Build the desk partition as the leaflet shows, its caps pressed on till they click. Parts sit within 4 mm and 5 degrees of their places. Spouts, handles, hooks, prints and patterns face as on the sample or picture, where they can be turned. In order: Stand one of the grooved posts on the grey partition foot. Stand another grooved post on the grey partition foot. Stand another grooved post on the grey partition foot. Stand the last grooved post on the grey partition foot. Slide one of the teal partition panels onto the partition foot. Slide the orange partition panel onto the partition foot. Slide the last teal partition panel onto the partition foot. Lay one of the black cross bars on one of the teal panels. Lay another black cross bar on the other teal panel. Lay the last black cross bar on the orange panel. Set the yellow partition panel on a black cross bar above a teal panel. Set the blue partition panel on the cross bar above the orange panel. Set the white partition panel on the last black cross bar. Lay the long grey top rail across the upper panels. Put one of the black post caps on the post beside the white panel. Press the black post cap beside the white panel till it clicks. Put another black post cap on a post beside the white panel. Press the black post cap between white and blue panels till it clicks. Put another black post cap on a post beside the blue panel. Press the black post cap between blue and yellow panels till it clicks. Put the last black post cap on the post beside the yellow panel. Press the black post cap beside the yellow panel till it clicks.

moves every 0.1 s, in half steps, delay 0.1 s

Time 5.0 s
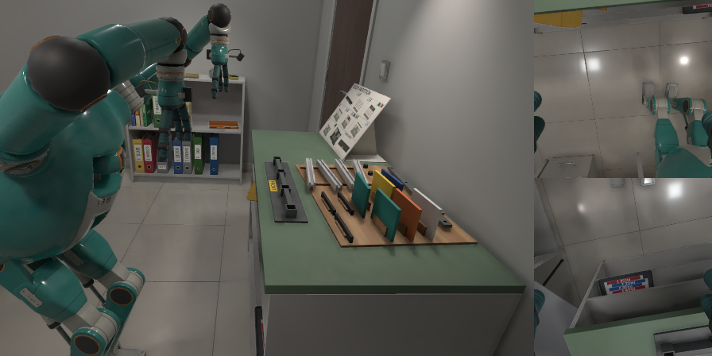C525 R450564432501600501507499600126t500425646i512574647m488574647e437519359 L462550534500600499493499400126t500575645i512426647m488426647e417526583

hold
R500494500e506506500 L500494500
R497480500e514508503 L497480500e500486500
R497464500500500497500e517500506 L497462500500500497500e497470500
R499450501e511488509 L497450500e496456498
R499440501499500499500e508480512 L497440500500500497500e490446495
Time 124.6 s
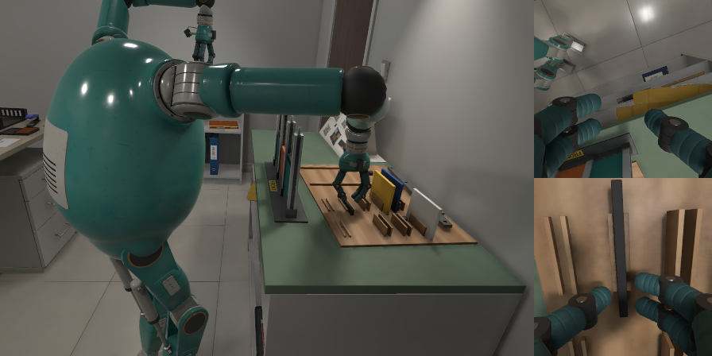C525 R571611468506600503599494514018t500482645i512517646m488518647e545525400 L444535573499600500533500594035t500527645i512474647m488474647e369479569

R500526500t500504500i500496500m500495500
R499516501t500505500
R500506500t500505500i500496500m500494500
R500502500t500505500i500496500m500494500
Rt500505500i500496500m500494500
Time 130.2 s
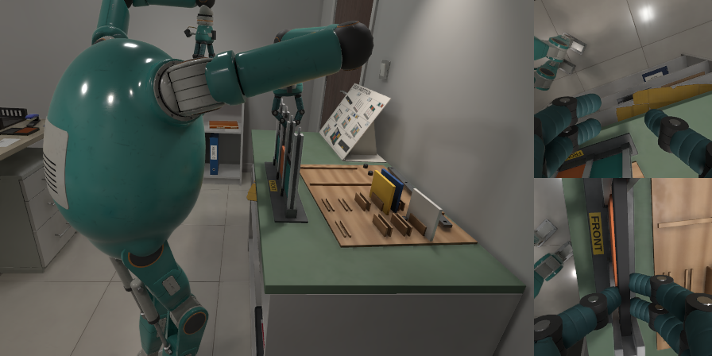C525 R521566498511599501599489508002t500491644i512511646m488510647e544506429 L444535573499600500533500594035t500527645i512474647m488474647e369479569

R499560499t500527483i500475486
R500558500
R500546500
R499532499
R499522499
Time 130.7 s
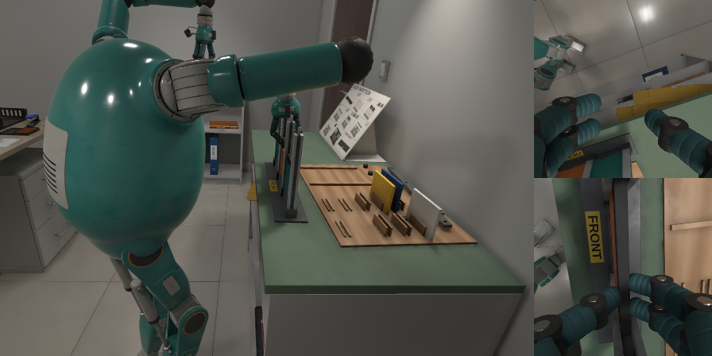C525 R521582498511599501599489508002t500491644i512510646m488510647e546513430 L444535573499600500533500594035t500527645i512474647m488474647e369479569

R500516500
R500510500
hold
R500506500499500499500
hold
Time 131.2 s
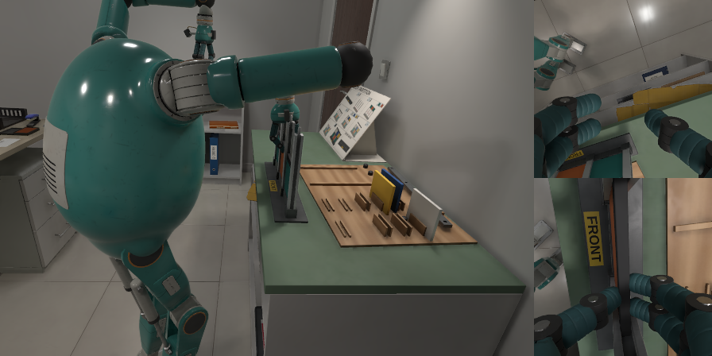C525 R521585498511599502599489508002t500491644i512510646m488510647e546515430 L444535573499600500533500594035t500527645i512474647m488474647e369479569

hold
R500504500t500521489i500481491m500479490
Rt500507497i500493498m500492497
R500502500t500499500i500501500m500501500
R500500500t500498500i500502500m500502500
R500486500t500497500i500503500m500503500
R500464500t500496500i500503500m500503500
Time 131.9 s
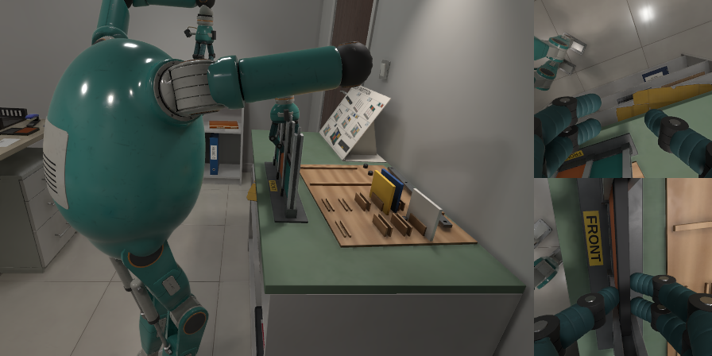C525 R521585498512599501599488508007t500489645i512513646m488513647e546515431 L444536573499600500533501594035t500527645i512474647m488474647e369479569

R500434500m500503500
R500412500t500497500i500501500m500503500e489452488
R500400500t500498500i500501500
R504398502t500498500
R523410501
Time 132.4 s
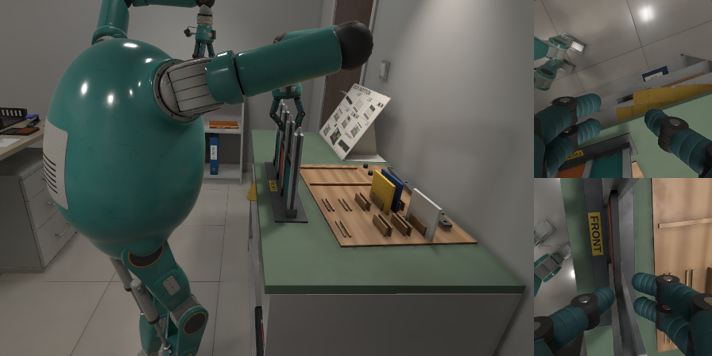C525 R521564498512599501599488508014t500484645i512515646m488516647e544505429 L444535573499600500533500594035t500527645i512474647m488474647e369479569

R545432502501498501500
R572476501i500501500
R591518501
R598540497501500499500t500499500
R598544491
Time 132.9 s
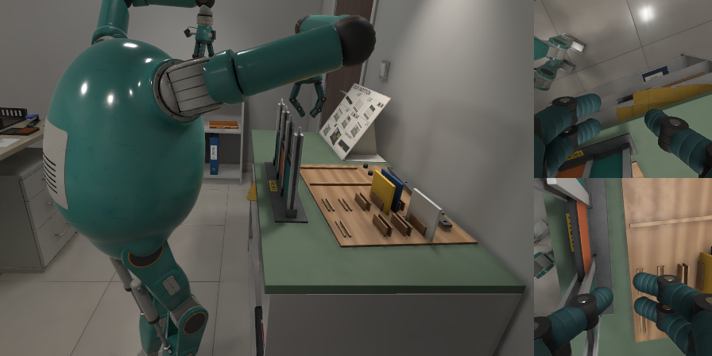C525 R538555499511599502599489509016t500483645i512516646m488517647e543503424 L444535573499600500533500594035t500527645i512474647m488474647e369479569

R595544485501498499500e506520478
R596544480
R593546477499496499500
R592546472
R590548471500498497500
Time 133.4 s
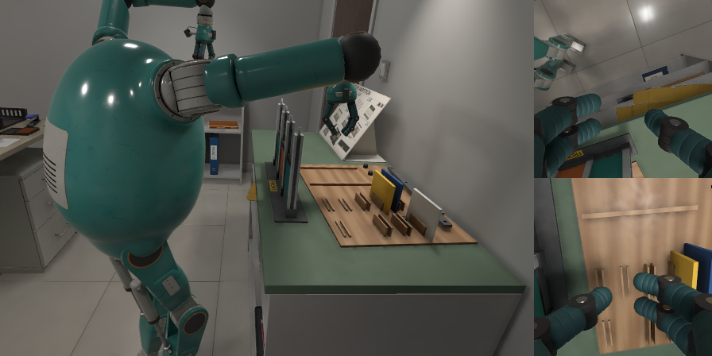C525 R564567494511599502599488511017t500482645i512517646m488517647e546510419 L444535573499600500533500594035t500527645i512474647m488474647e369480569

R589550469500498497500
R587552471500496500500
R586554472
R582556476500498500500e504526513
R569552483501498499500
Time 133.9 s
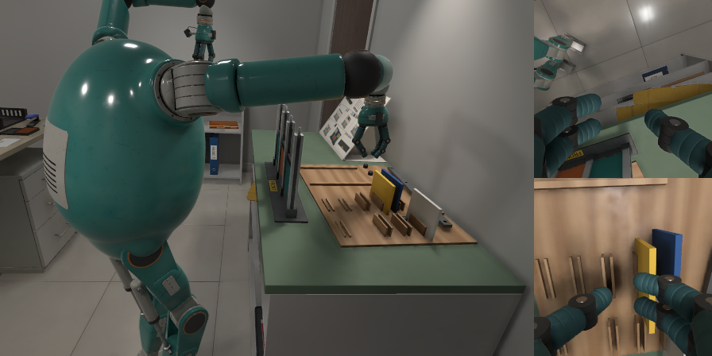C525 R588581486511599502598489513017t500482645i512517646m488517647e547518418 L444535573499600500533500594035t500527645i512474647m488474647e369479569

R546546490501498499500
R521538494
R506520500
hold
hold
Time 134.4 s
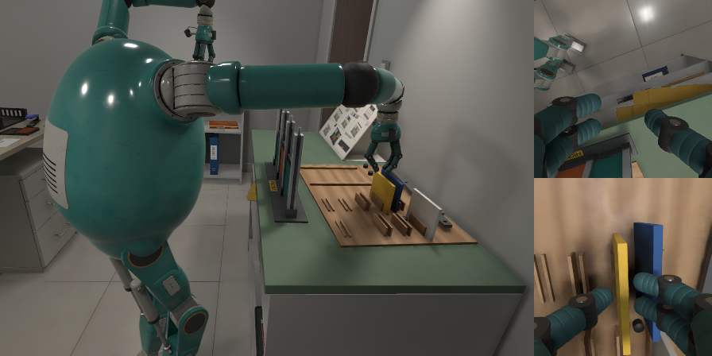C525 R596591484512599503598488514017t500482645i512517646m488517647e548524421 L444535573499600500533500594035t500527645i512474647m488474647e369479569

hold
R499512499501500501500
R500524497501502501500
R500530497
R499524499t500503500i500497500m500495499
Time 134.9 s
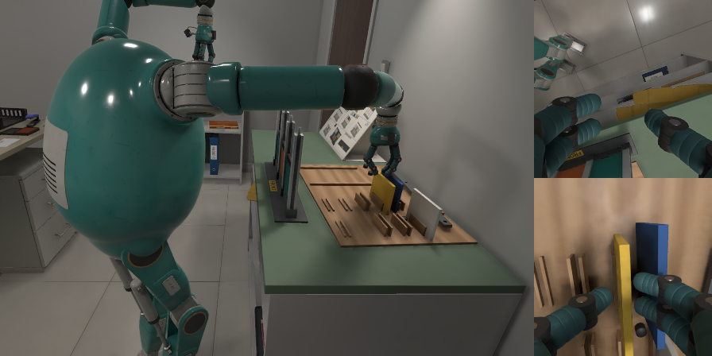C525 R596594484511599503598489514017t500482645i512517646m488517647e548525420 L444535573499600500533500594035t500527645i512474647m488474647e369479569

R499516501i500496500m500494499
R499508501t500503501m500494500
Rt500504501i500496500m500495500
Rt500504500i500496500m500501500
R500500500t500505500i500500501m500501499
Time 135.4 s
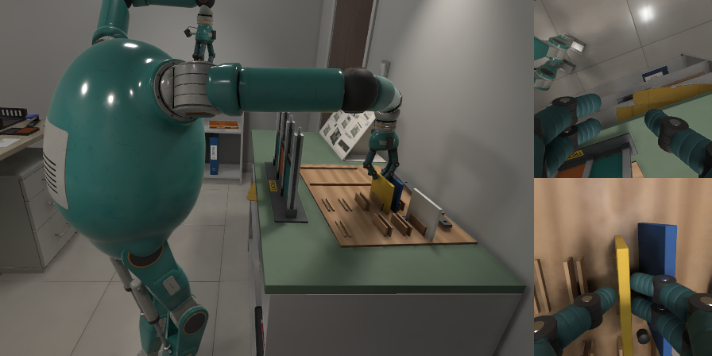C525 R596597484511599503598488513009t500487646i512513647m488512647e548527421 L444535573499600500533500594035t500527645i512474647m488474647e369479569

Rt500505500i500501500
Rt500501500i500498500m500498500
Rt500511494i500488495m500488496
R500496500t500522487i500478490m500479491
R500482500t500529480i500473485m500474486
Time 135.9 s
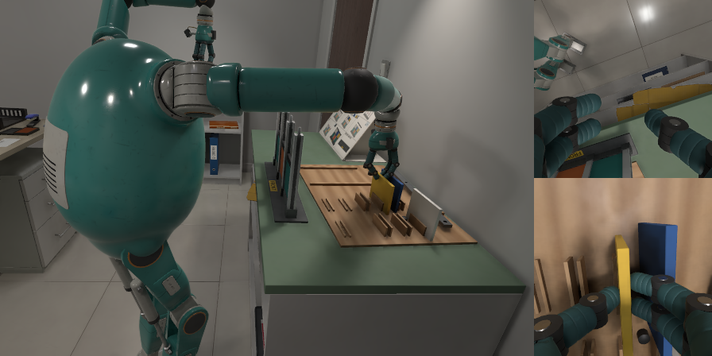C525 R596597484511599503598489513004t500491645i512512647m488512647e548527421 L444535573499600500533500594035t500527645i512474647m488474647e369479569

R500460500i500474486
R500432500t500529481m500475487
R500412500t500528482
R500398500e494452503
R494396500
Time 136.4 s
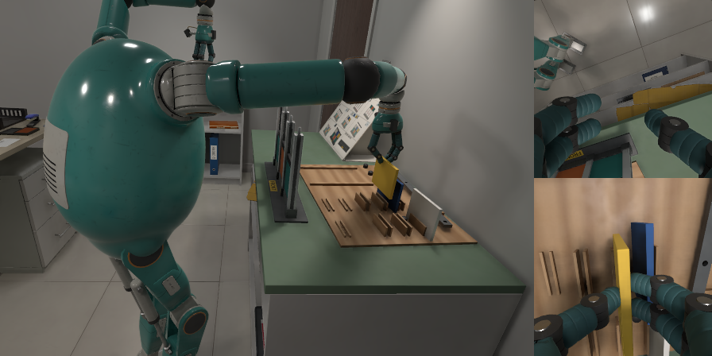C525 R596581484511599504598488513002t500492644i512511646m488511646e548521420 L444535573499600500533500594035t500527645i512474647m488474647e369479569

R469404499
R441420498499502501500
R422432496500502503500
R412440497500502503500
R410446497
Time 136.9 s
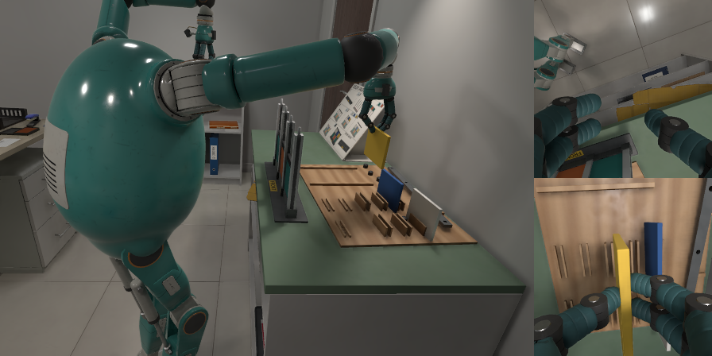C525 R583558483511599504599489513002t500492644i512511646m488511646e545510415 L444535573499600500533501594035t500527645i512474647m488474647e369479569

R407446497500502503500e487468474
R407446497500504503500
R407444497
R407444497500502503500
R407446497498502504500
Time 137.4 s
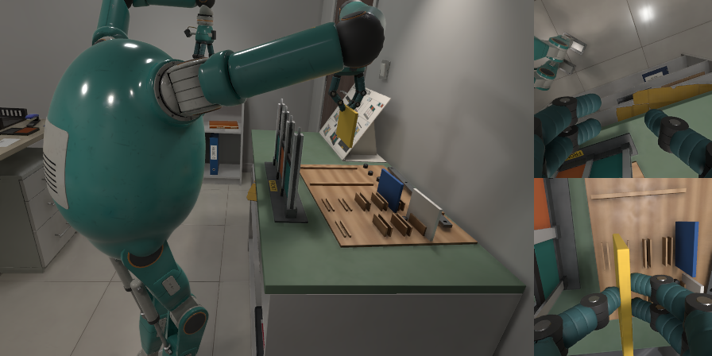C525 R557543482510599504599490510002t500492644i512511646m488511646e542503408 L444535573499600500533500594035t500527645i512474647m488474647e369479569

R410446497498502504500
R408446498500502503500
R412448497500502503500
R422456496500502503500e487468509
R446480498500502503500e491480505
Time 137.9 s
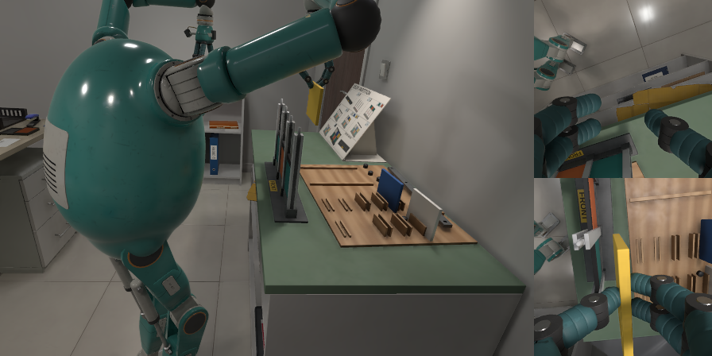C525 R533529481508600503599492509002t500492644i512511646m488511646e539496408 L444535573499600500533500594035t500527645i512474647m488474647e369479569

R470502500
R489508500
hold
hold
hold
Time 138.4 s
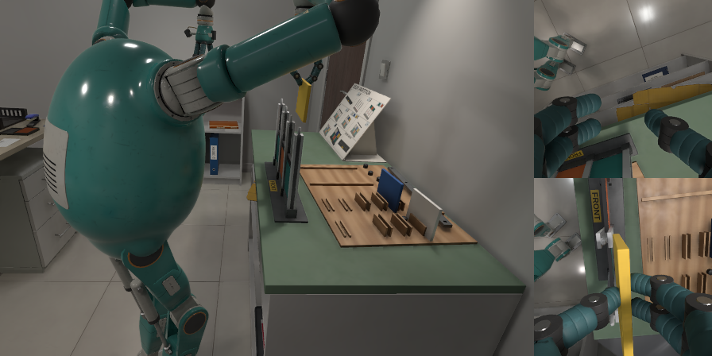C525 R527529480507600503599493508002t500492644i512511646m488511646e538493409 L444535573499600500533501594035t500527645i512474647m488474647e369479569

R492500494499500499500
R484502485497500497500
R481504482497498494500
R481504485
R488502490499500499500
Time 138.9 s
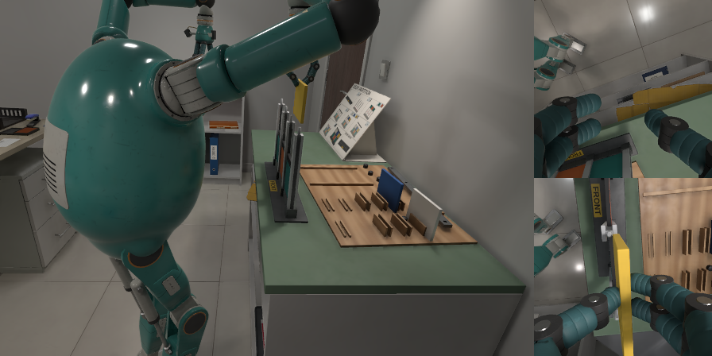C525 R524530477510599502599490509002t500492644i512511646m488511646e538493407 L444535573499600500533500594035t500527645i512474647m488474647e369479569

R493502495
R497512497
R499520499
R500524500
R500524500
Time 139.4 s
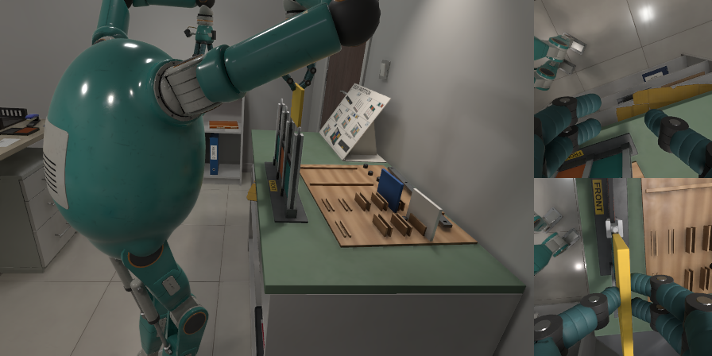C525 R522533476510599501599490509002t500492644i512511646m488511646e538494406 L444535573499600500533500594035t500527645i512474647m488474647e369479569

R500524500
R500522500m500474486
R500514500
hold
hold
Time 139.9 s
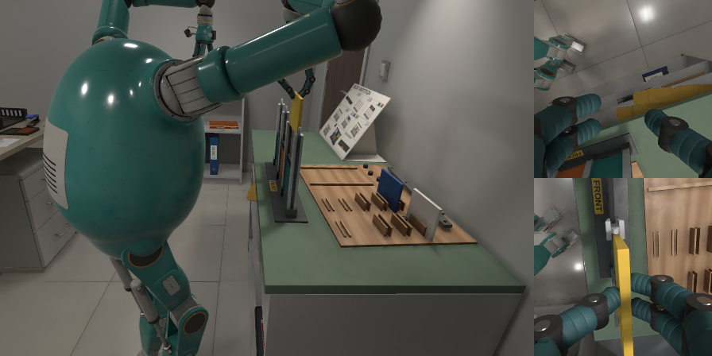C525 R523538476510599501599490508002t500492644i512511646m488511646e538496405 L444535573499600500533500594035t500527645i512474647m488474647e369479569

hold
R500516500
R500534500
R500550500
R500560500
R500566500
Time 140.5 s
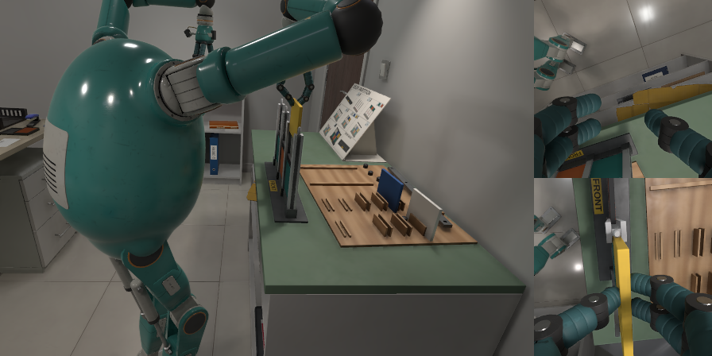C525 R523544476510599501599490509002t500492644i512511646m488511646e539498405 L444535573499600500533500594035t500527645i512474647m488474647e369479569

R499562499
R499550499e503510497
R500536500
R500524500
R500520500
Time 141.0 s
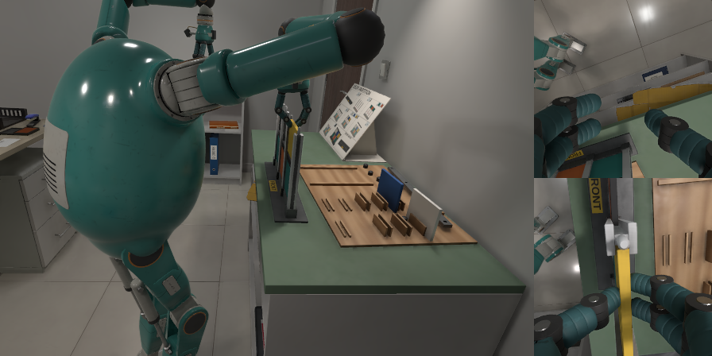C525 R522559476510599501599490509002t500492644i512511646m488511646e541502404 L444535573500600500533500594035t500527645i512474647m488474647e369479569

hold
Rt500527483i500474486
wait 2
Rt500515493i500486494m500486494
Rt500501500i500499500m500499500
Rt500499500i500501500m500501500
R501498499t500498500i500502500m500502500
R501482499t500497499i500503499m500503499
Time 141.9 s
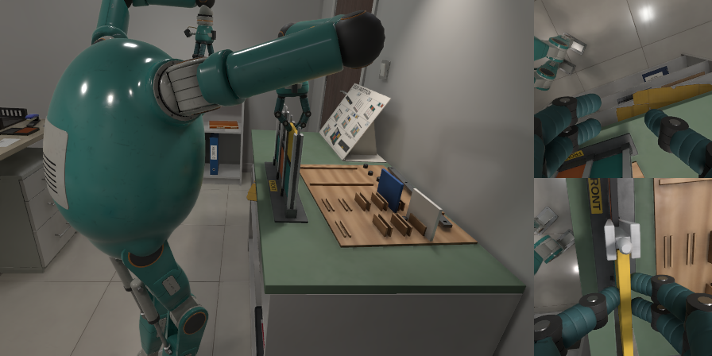C525 R522561476510599501599490508005t500490645i512512647m488512647e541503405 L444535573499600500533501594035t500527645i512474647m488474647e369479569

R504464502t500494500i500505500m500505500
R523454504t500493500m500504500
R548460507500498500500t500495501
R575494510i500501500
R594530513500498503500
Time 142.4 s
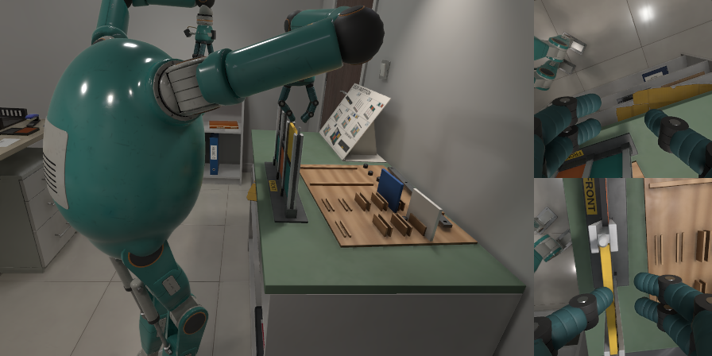C525 R528553477510599502599490509017t500483645i512517647m488517646e540501404 L444535573500600500533500594035t500527645i512474647m488474647e369479569

R601548515
R600548514500496500500
R597548514e509520513
R597546514500498500500e511518520
R601548515501498501500
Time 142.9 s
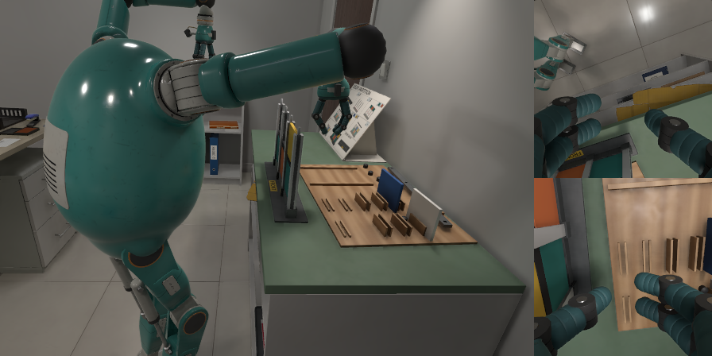C525 R554563481508600501599492511018t500482645i512518646m488518646e543508405 L444535573499600500533500594035t500527645i512474647m488474647e369479569

R601548515
R599544515501496499500
R599546515
R599548515501498499500
R600548516501498501500
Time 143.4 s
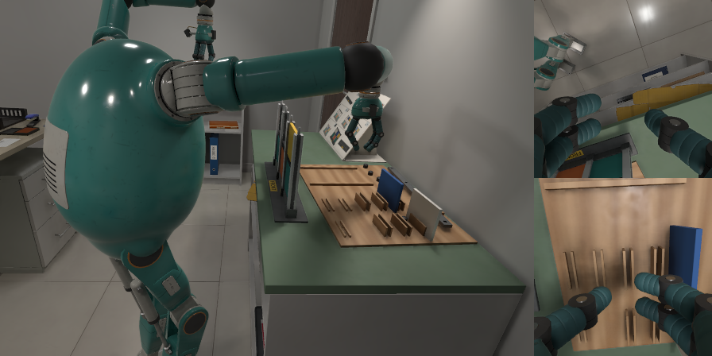C525 R581576485507600502599493514018t500482645i512518646m488518646e547515415 L444535573499600500533500594035t500527645i512474647m488474647e369479569

R593546515
R582542514501498499500
R556540511
R527536505
R508522503
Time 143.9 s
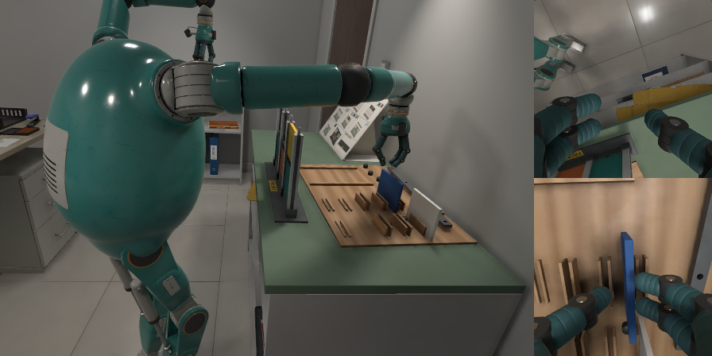C525 R603588488505600503599494515018t500482645i512518646m488518646e547526434 L444535573499600500533500594035t500527645i512474647m488474647e369479569

hold
hold
R500500500
R500502500
R500512500
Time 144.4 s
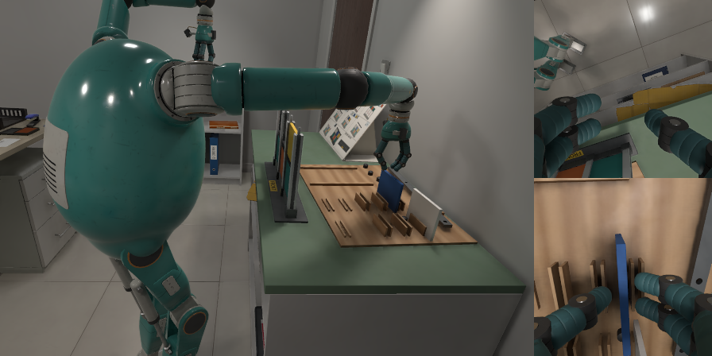C525 R604591489506600503599494515018t500482645i512518646m488518646e547528435 L444535573499600500533500594035t500527645i512474647m488474647e369479569

R501524499499498501500
R501530499
R500528500t500503500i500497500m500497500e498506504
R499518501t500505500i500495500m500495500
hold
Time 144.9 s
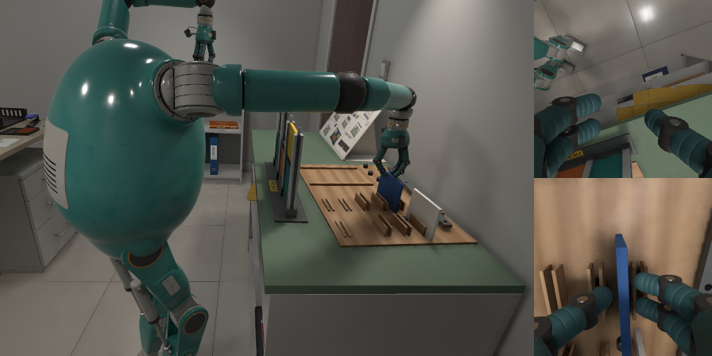C525 R605597489505600502599494516016t500483645i512516646m488516647e547530436 L444535573499600500533500594035t500527645i512474647m488474647e369479569

R500502500t500505500i500495500m500495500
Rt500505500i500495500m500495500
Rt500505500i500495500m500495500
Rt500504499i500497499m500497499
R500502500t500516491i500488494m500488494
Rt500527483i500479489m500479489
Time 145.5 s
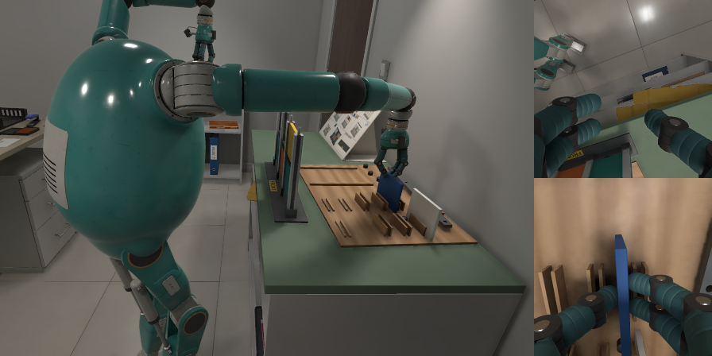C525 R605597489506600502599494516005t500488646i512511647m488511647e547530436 L444535573499600500533500594035t500527645i512474647m488474647e369479569

Rt500530480i500476487m500476487
hold
R500490500i500475487m500475487
R500474500
R500448500
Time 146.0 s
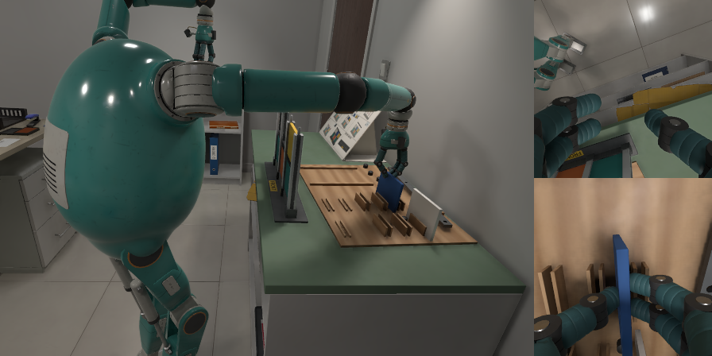C525 R604597489505600502599494516002t500491644i512510646m488510646e547530436 L444535573499600500533500594035t500527645i512474647m488474647e369479569

R500424500
R500404500
R499394501
R484398506
R454414515500502500500e494448479
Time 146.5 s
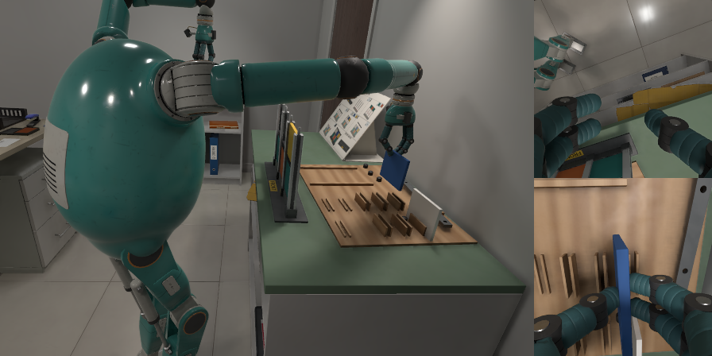C525 R605576489506600502599494516002t500491644i512510646m488510646e546521436 L444535573499600500533500594035t500527645i512474647m488474647e369479569

R428432523
R416444527500502500500
R408452531499502501500
R405452530
R407452532500502503500
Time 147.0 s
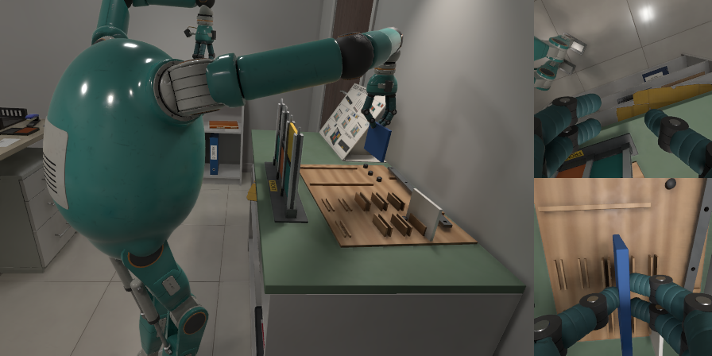C525 R586557495506600502599493514002t500491644i512510646m488510646e545510429 L444535573499600500533501594035t500527645i512474647m488474647e369479569

R407454532501504501500e492468500
R405454530
R405452530499502501500
R407450532500502503500
R408454531
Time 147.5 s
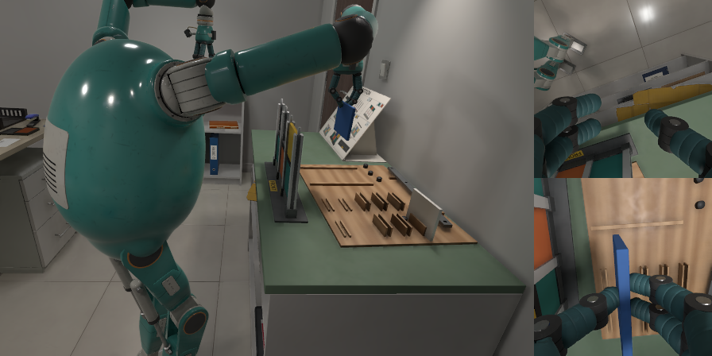C525 R560545503506600502599494512002t500491644i512510646m488510646e543502429 L444535573499600500533500594035t500527645i512474647m488474647e369480569

R408454531500502500500
R407452532500504500500e479464533
R411454531
R417458528
R431474523500502503500
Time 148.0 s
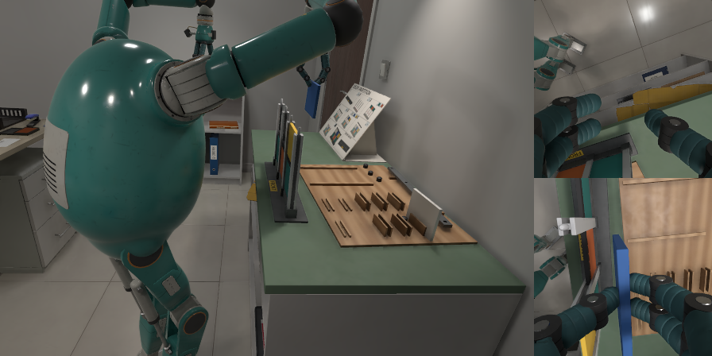C525 R535532511506600502599494510002t500491644i512510646m488510646e538493437 L444535573499600500533500594035t500527645i512474647m488474647e369479569

R457494515
R479508506
Rt500528482m500475486
hold
hold
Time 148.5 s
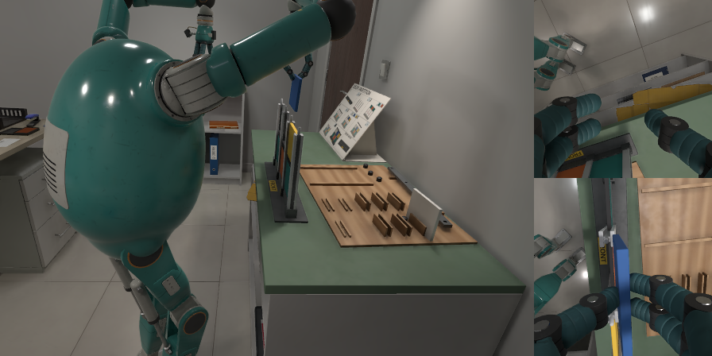C525 R524530514505600502599495509002t500491644i512510646m488510646e536491442 L444535573499600500533501594035t500527645i512474647m488474647e369480569

hold
R492500494500500497500
R484500485500502494500
R479500484499502493500
R481500485500502494500
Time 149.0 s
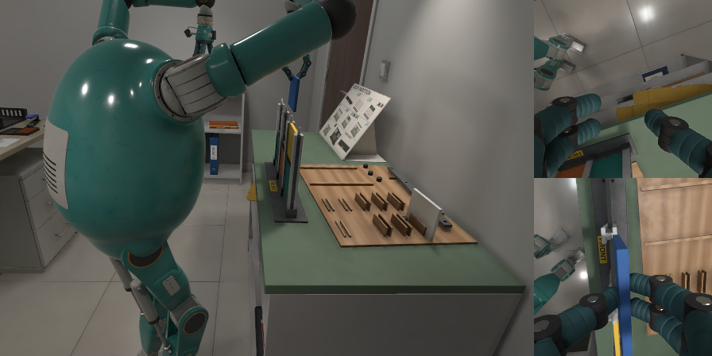C525 R522530512507600502599492508002t500491644i512510646m488510646e536491441 L444535573499600500533500594035t500527645i512474647m488474647e369480569

R488502490500502497500
R495504494
R499512499
R500518500
R500524500
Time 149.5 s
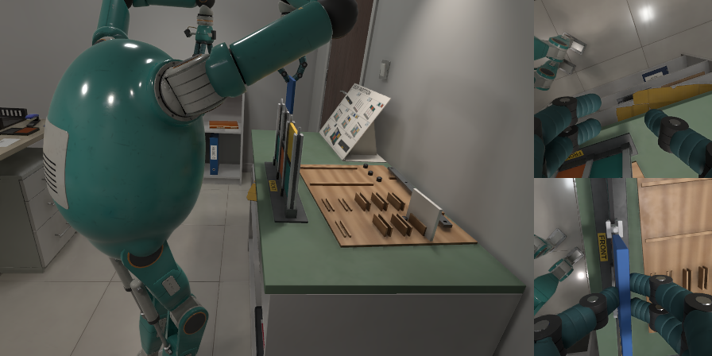C525 R520532510509600502599490507002t500491644i512510646m488510646e536490439 L444535573499600500533500594035t500527645i512474647m488474647e369480569

R499526499
R500524500
R500522500
R500514500
hold
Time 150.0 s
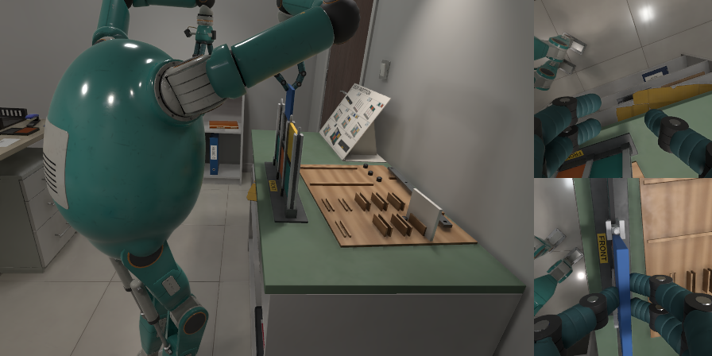C525 R520538510509600502599491507002t500491644i512510646m488510646e538493439 L444535573499600500533500594035t500527645i512474647m488474647e369480569

hold
R500516500e500500497
R500534500
R500552500
R500562500
